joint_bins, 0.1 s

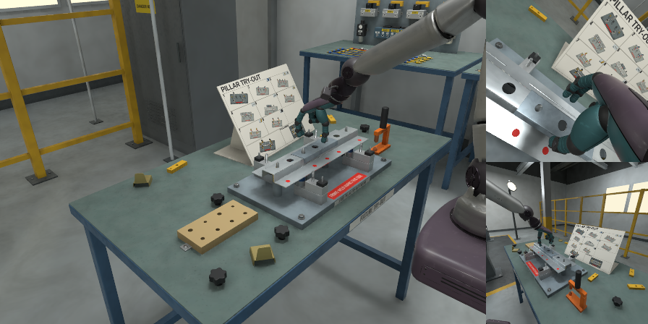R joints 48 25 39 104 -11 20 -12, 569 -94 141, 1 -1 -100, 100 7 1, 65, tips 16 7 124, 24 87 126, 7 87 126, -10 41 60, -21 39 55. Torso joints 685. Base. Camera -51 794 591, 65 -62 -45, -70 -71 -4

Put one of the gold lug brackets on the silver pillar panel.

127 127 135 131 129 128 124 181 128 128 128 128 128 128 128 128 128 128 128 129 128 128 129 128 128 128 128
